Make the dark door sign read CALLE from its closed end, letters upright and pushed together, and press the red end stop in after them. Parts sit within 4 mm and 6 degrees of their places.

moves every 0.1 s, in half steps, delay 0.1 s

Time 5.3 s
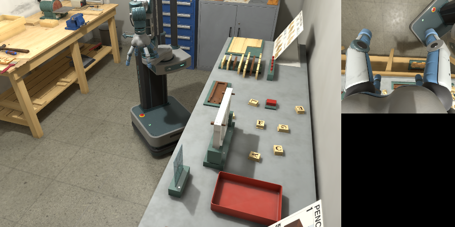C537 R456687630500600500587500549160t500407658i593500658m500593658r407500658e459631700

hold
R500496500
R500484500e500484500
R500468500e500466500
R500454500e500456500
R500444500e503456501
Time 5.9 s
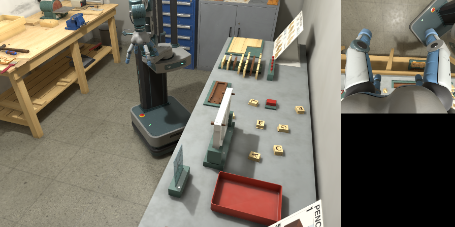C537 R456681630500600500587500549160t500407658i593500658m500593658r407500658e459625700

R500446500e503456501
R503450501e502458499
R500456500e502460499
R500458500e502460499
R500460500e501458497
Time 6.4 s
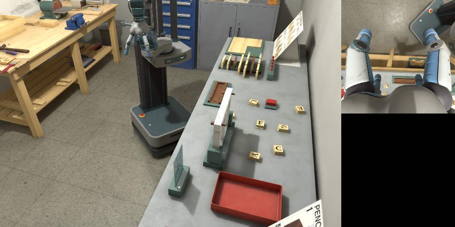C537 R456668630500600500587500549160t500407658i593500658m500593658r407500658e460614701

R500458500e501458497
R500462500e499458498
R500474500e497460499
Re493478495
R500498500e494496494
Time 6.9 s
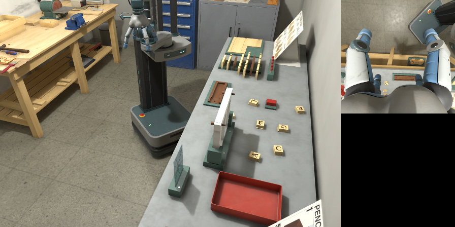C537 R456660629500600500587500549160t500407658i593500658m500593658r407500658e459605701

Re496504493
Re499500494
Re501500493
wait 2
R501500502
B502500496
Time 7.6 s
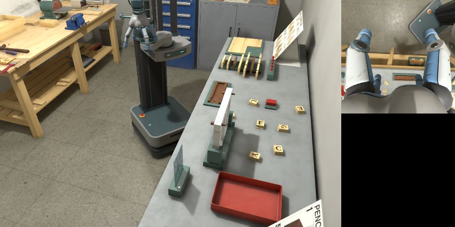C537 R456660629500600500587500549160t500407658i593500658m500593658r407500658e459604701

B506500489
B510500481
B514500474
R498500501 B517499468
B521499461
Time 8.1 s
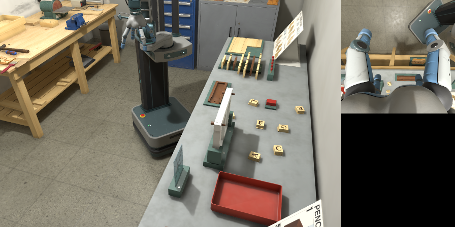C537 R451660626500600500590500543160t500407658i593500658m500593658r407500658e457604697

R497500499 B525499456
B528499451
B530498445
B533498440
B536498437
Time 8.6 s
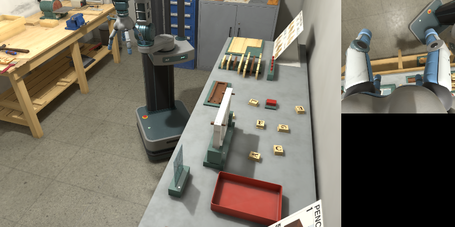C537 R433660620500600500597500525160t500407658i593500658m500593658r407500658e453604687

B538498433
R500500500 B540497427
B542497424
B543497423
B544497422
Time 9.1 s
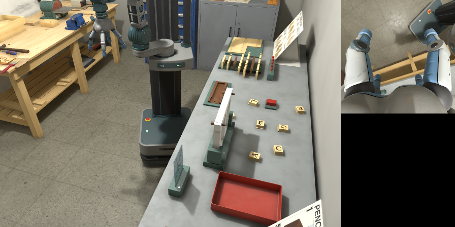C537 R408660616500600500600500500160t500407658i593500658m500593658r407500658e445604677

B545496420
R498500501 B545496419
B545496420
B544496422
B544496423
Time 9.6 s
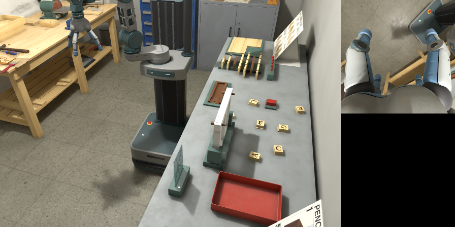C537 R374660621500600500594500466160t500407658i593500658m500593658r407500658e429604665

B543497425
B541497427
B540497428
B538497432
B535497437
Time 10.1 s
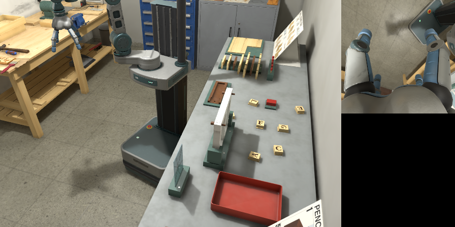C537 R351660632500600500582500442160t500407658i593500658m500593658r407500658e416604660

B533497442
B530498448
R499500498 B527498454
B524498458
B521498464
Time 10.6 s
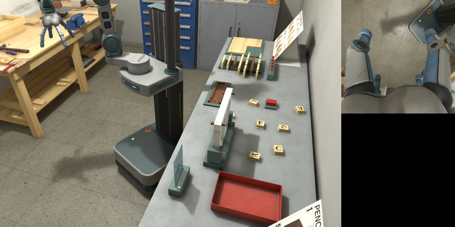C537 R332661647500600500565500424160t500407658i593500658m500593658r407500658e402604659

B517499471
B513499478
R502498499 B509499483
R501498497 B505499489
hold
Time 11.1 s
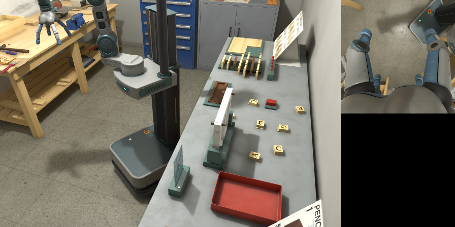C537 R326661654500600500558500418160t500407658i593500658m500593658r407500658e397604659

B501499500
B502499505
B503499512
B504499518
B506499523
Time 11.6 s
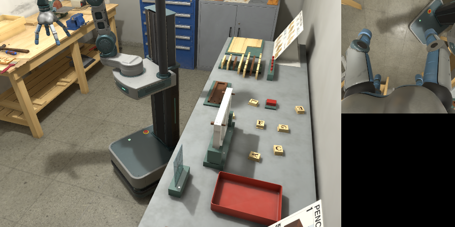C537 R325660650500600500560500420160t500407658i593500658m500593658r407500658e396604657

B507499529
B508499535
R501500497 B509499540
B511499544
B512500550
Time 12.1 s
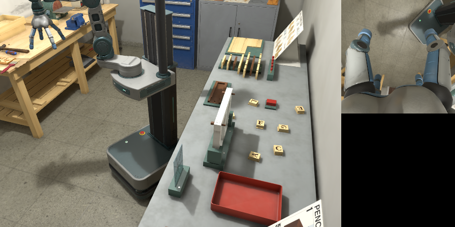C537 R322660633500600500568500427160t500407658i593500658m500593658r407500658e391604647

B513500556
B514500560
B515500563
B516500568
B517501573
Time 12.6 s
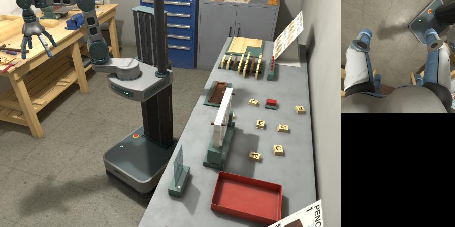C537 R322660603500600500582500442160t500407658i593500658m500593658r407500658e387604630

B518501577
R501500497 B519501580
B519501582
B520501585
B521502587
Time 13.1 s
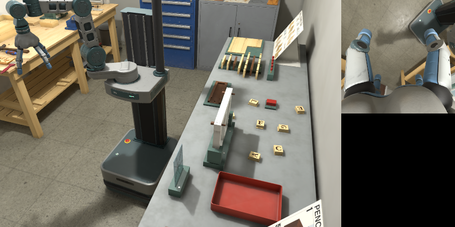C537 R332661563500600500594500466160t500407658i593500658m500593658r407500658e387604606

B521502590
B521502591
B522502590
B523502591
B522502592
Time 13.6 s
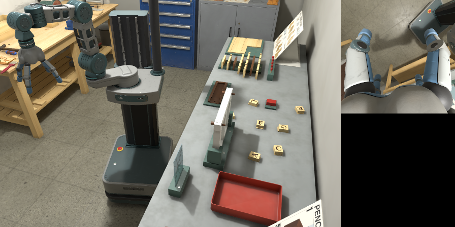C537 R356660522500600500600500497160t500407658i593500658m500593658r407500658e396604580

B522503593
B522503592
B522503589
B522503587
B522503586
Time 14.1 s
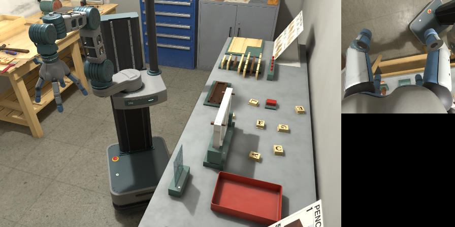C537 R395661490500600500595500531160t500407658i593500658m500593658r407500658e413604558

B522503584
B521503582
B520502579
B520502576
B519502574
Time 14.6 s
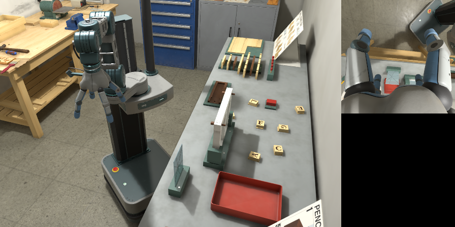C537 R439660473500600500581500559160t500407658i593500658m500593658r407500658e435604543

R500500500 B518502572
B517502568
B517502564
B516502560
B515502556
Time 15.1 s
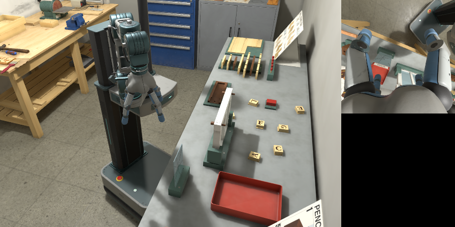C537 R476660469500600500564500577160t500407658i593500658m500593658r407500658e452604537

B514502553
R498500501 B513502549
B511502545
B510502541
B510502537
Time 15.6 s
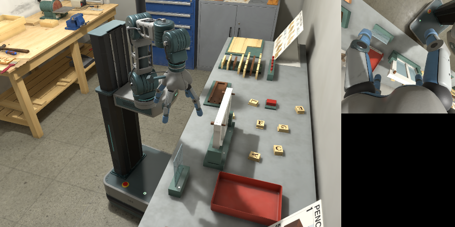C537 R507660473500600500547500588160t500407658i593500658m500593658r407500658e470604534

B509501532
B507501527
B505501523
B504501520
R499500498 B503501515
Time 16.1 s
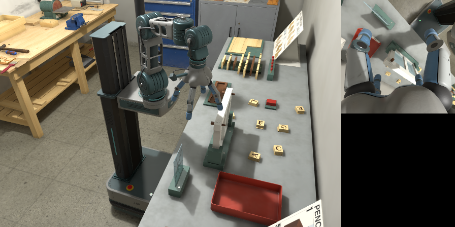C537 R525660479500600500535500594160t500407658i593500658m500593658r407500658e481604535

B502501510
R497500499
hold
hold
hold
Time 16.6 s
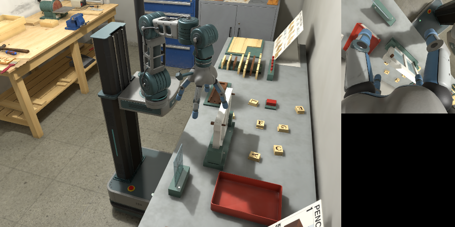C537 R528660480500600500533500594160t500407658i593500658m500593658r407500658e482604535

R535500501500504500500t500503500i497500500m500497500r503500500 B500500500
R571500504500506500500t500512500i488500500m500488500r512500500
R590500505500508500500t500512500
R590500505500510500500t500511499i489500499m500489499r511500499
R587502505500512500500t500511499i490500499m500490499r510500499
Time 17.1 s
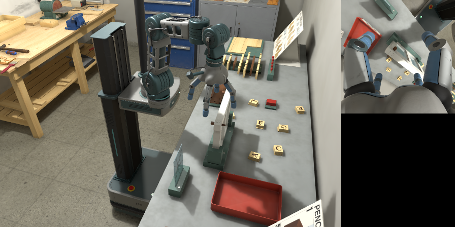C537 R542660481500600500538500593145t500418658i582500658m500582658r418500658e494605531

R590506505500514500500t500512500i489500500m500489500r511500500
R590512505499514498500t500513500i488500500m500488500r512500500
R585522506499514498500t500513500i488500500m500488500r512500500
R578536505499514498500t500512500i488500500m500488500r512500500e567512502
R574548505499516498500t500512500i488500500m500488500r512500500e564512504
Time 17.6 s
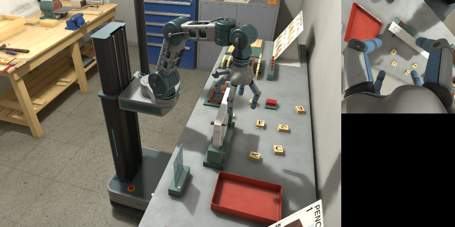C537 R564663482500600501548500588113t500436657i568500657m500568657r432500657e509608527

R569558505499516498500t500512500i488500500m500488500r512500500
R564562504499516498500t500512500i488500500m500488500r512500500
R563562502499516498500t500505500i488500500m500488500r512500500
R565562506499516498500t500504500i495500500m500495500r505500500
R562564505500516500500t500502500i495500500m500495500r505500500
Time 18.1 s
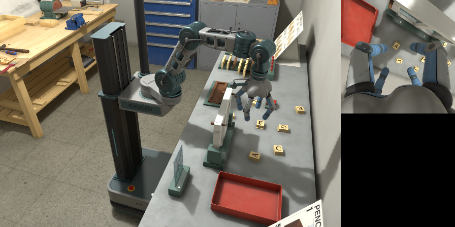C537 R584680483500600500562500578077t500453657i549500658m500549658r451500658e527615525

R561564503500516500500t500504499i495500499m500495499r505500499
R563564502499516498500t500510498i485500497m500485497r515500497
R564564504499516498500t500503500i495500499m500495499r505500499
R561562503499514498500t500497501i502500501m500502501r498500501
R563564502499514498500
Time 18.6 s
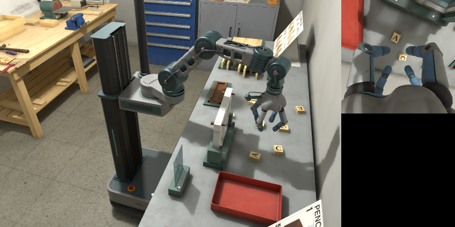C537 R601697484499600501574500568060t500460657i539500656m500539656r461500656e543626523

R561564503499514498500
R562566505496512500500t500499500
R556570506482510501500
R547576506468508504500
R529572507460506506500
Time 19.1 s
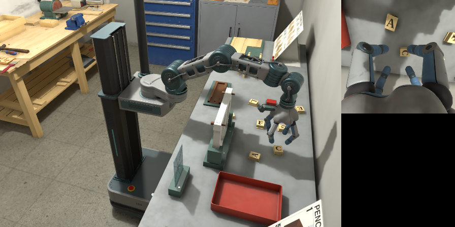C537 R617716485499600493581505559070t500455657i544500658m500544658r456500658e558640527

R515564506460502506500
R504536503472500504500
R500510500
hold
hold
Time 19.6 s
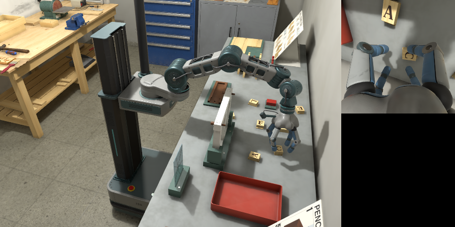C537 R620727486495596472581520554070t500455657i544500658m500544658r456500658e564643535

R499516503
R499534503500498500500
R500536500
R500526500500498500500t500506500i494500500m500494500r506500500
R500516500t500512500i488500500m500488500r512500500
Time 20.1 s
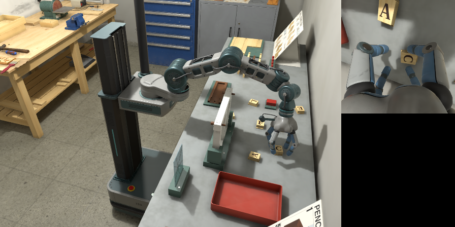C537 R620733486495596472581521555070t500455657i544500658m500544658r456500658e564645535

R500510500t500512500i487500500m500487500r513500500
Rt500508500i492500500m500492500r508500500
R500502500t500499499i496500498m500497498r502500498
Rt500500498i492500496m500492496r504500497
Rt500502498i489500495m500489495r507500496
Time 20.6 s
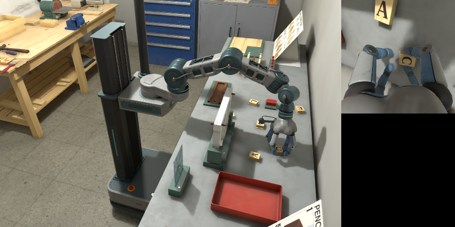C537 R620734486495596472581520556051t500467657i536500658m500536658r468500657e565646534

hold
hold
hold
hold
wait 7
R495466512500506500500
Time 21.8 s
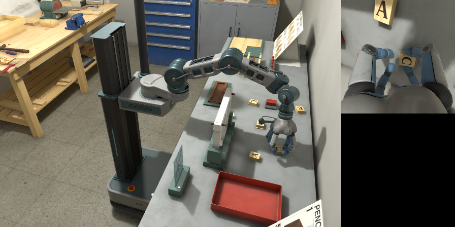C537 R620735486495596471581521556047t500469655i535500657m500535657r475500654e565646534

R486434528500514500500
R471436564502524499500
R455460593504532500500
R450480608504540500500
R447490611504546500500
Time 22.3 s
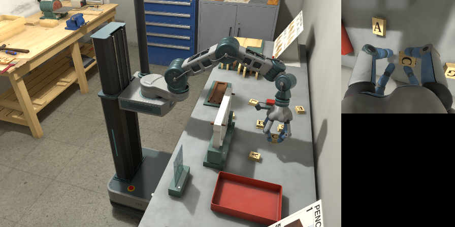C537 R614723498492596474589519542047t500469655i535500657m500535657r475500654e560633541

R446498614504548500500
R446500614506552499500
R446500614506556499500
R446500614505558497500
R445500615505558497500
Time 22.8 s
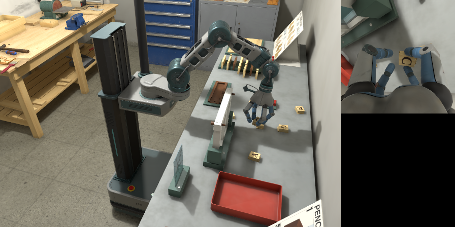C537 R598722531483597484599516493047t500469655i535500657m500535657r475500654e549618554

R444500613505558497500
R443500611505558497500
R440500611505558497500
R434500609504556495500
R430500605504554495500
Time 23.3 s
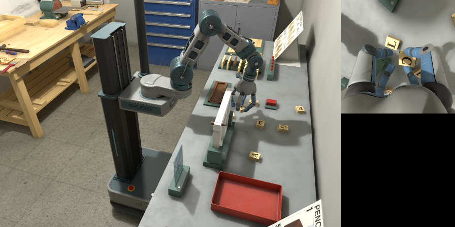C537 R582722561482598495582512444047t500469655i535500657m500535657r475500654e538610565

R422500600503550496500
R419500597503546496500
R417502594503540496500e440484524
R421504585502534499500e450490509
R437512564502524499500e475496496
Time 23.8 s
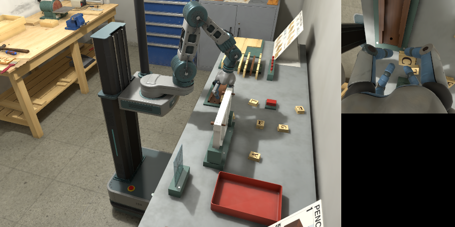C537 R562723587487599502552509415047t500469655i535500657m500535657r475500654e522605572

R454520546503514501500e497502490
R474514523503508501500e505502493
Re502502495
hold
hold
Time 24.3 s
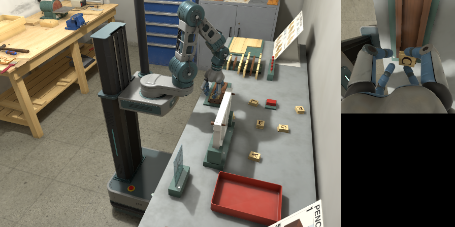C537 R553725596487599504543509410047t500469655i535500657m500535657r475500654e522605571

hold
R500500500
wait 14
R501512502497498499500
R503522501495498496500
R503524501e518506504
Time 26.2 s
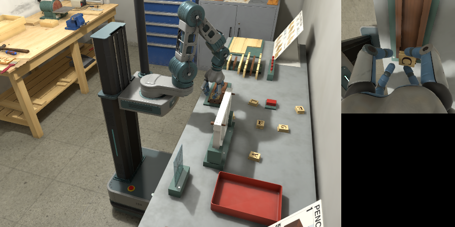C537 R554727596488599504544509411047t500469655i535500657m500535657r475500654e524605572

R500518500e517506498
R499510498502500504500e516506496
R499504503505500509500
R503502501505500513500
R505504497507500517500
